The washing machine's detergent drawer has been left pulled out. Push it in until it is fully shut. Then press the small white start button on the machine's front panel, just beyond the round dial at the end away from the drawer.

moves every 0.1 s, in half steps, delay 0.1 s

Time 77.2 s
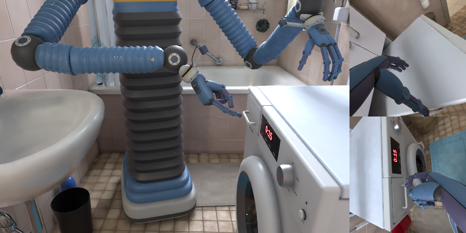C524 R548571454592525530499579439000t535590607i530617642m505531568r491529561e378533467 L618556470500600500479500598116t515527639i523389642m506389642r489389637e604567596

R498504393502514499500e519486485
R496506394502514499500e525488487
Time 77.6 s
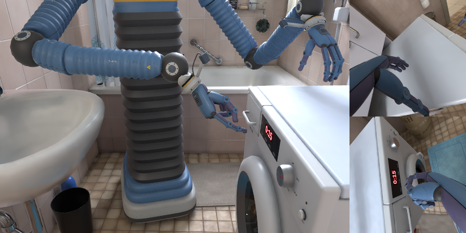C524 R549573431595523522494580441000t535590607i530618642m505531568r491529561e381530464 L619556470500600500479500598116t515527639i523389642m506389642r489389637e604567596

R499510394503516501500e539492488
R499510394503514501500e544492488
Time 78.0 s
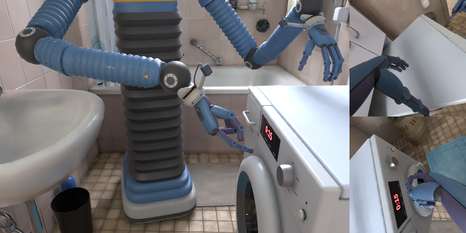C524 R549576407596523513488582443000t535590607i530618642m505531568r491529561e388527462 L619556470500600500479500598116t515527639i523389642m506389642r489389637e604567596

R496514394500514500500e559492492
R499516394500512500500e569494493 L496496502
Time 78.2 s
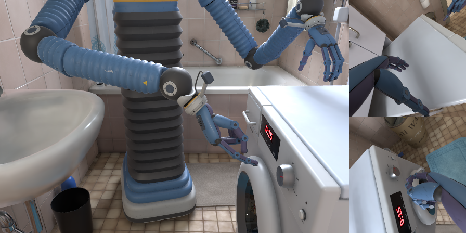C524 R549577395597522509486582445000t535590607i530618642m505531568r491529561e393526461 L619556470500600500479500598116t515527639i523389642m506389642r489389637e604567596

R501516395500512500500e579494495
R504518405500510500500e584496496
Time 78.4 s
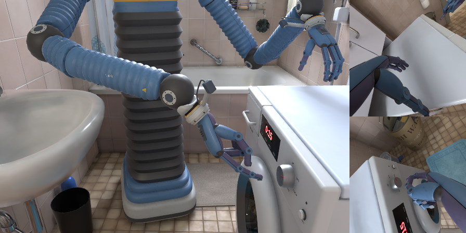C524 R549579383597522505484582445000t535590607i530618642m505531568r491529561e399525460 L619556470500600500479500598116t515527639i523389642m506389642r489389637e604567596

R509514418500508500500
R516512440500508500500
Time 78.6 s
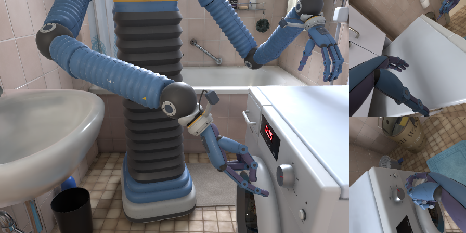C524 R550581372598522502482582446000t535590607i530618642m505531568r491529561e407525459 L619556470500600500479500598116t515527639i523389642m506389642r489389637e604567596

R520506460
R518502479501504502500
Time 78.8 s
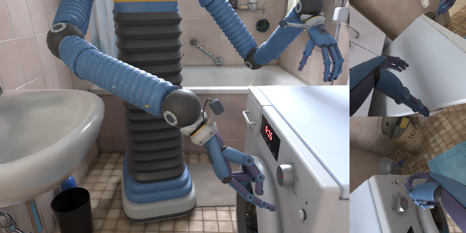C524 R551583365598522500481583447000t535590607i530618642m505531568r491529561e415524460 L619556470500600500479500598116t515527639i523389642m506389642r489389637e604567596

R514498493
R508496498
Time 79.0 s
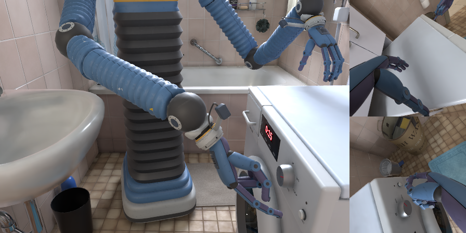C524 R553584362598522499480583448000t535590607i530618642m505531568r491529561e420524460 L619556470500600500479500598116t515527639i523389642m506389642r489389637e604567596

hold
hold
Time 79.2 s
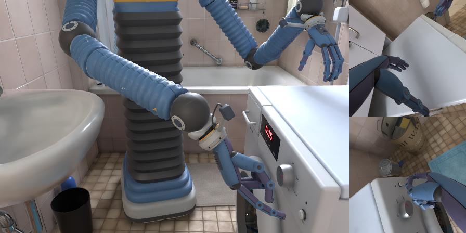C524 R555584362597523498480583448000t535590607i530618642m505531568r491529561e422524460 L619556470500600500479500598116t515527639i523389642m506389642r489389637e604567596

hold
hold
R497494504
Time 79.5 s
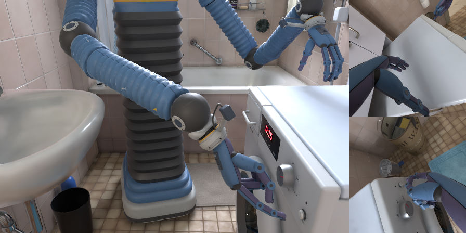C524 R555584362597523498480583448000t535590607i530618642m505531568r491529561e423524460 L619556470500600500479500598116t515527639i523389642m506389642r489389637e604567596

hold
R497494504
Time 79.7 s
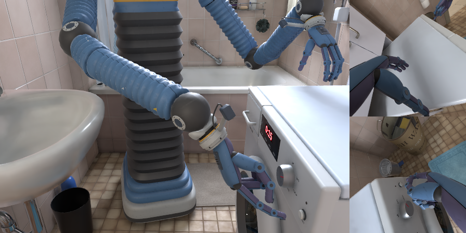C524 R555584362597523498480583448000t535590607i530618642m505531568r491529561e422524460 L619556470500600500479500598116t515527639i523389642m506389642r489389637e604567596

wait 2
R510494506
R523492508
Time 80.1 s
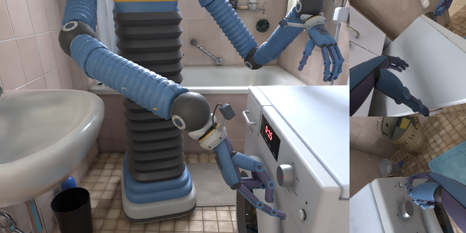C524 R555584362597523498480583448000t535590607i530618642m505531568r491529561e422524460 L619556470500600500479500598116t515527639i523389642m506389642r489389637e604567596

R531492507
R529494503
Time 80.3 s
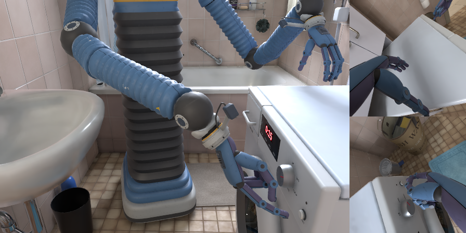C524 R557584363597523498480583448000t535590607i530618642m505531568r491529561e424523461 L619556470500600500479500598116t515527639i523389642m506389642r489389637e604567596

R524494503
R520494503
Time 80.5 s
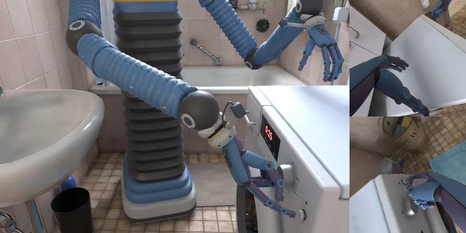C524 R561584363597523498480583448000t535590607i530618642m505531568r491529561e428523461 L619556470500600500479500598116t515527639i523389642m506389642r489389637e604567596

R514494501
R510496502
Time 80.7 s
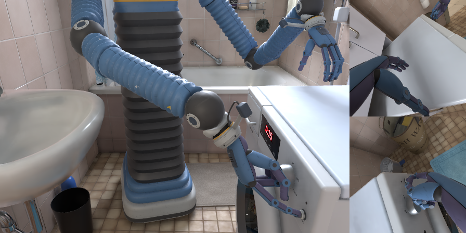C524 R563584363597523498480583448000t535590607i530618642m505531568r491529561e431523462 L619556470500600500479500598116t515527639i523389642m506389642r489389637e604567596

R508496503
hold
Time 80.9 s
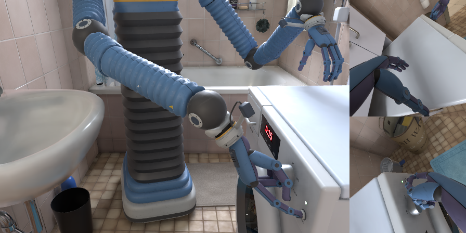C524 R564584362597523498479583448000t535590607i529619641m505531568r491529561e432522462 L619556470500600500479500598116t515527639i523389642m506389642r489389637e604567596

hold
hold
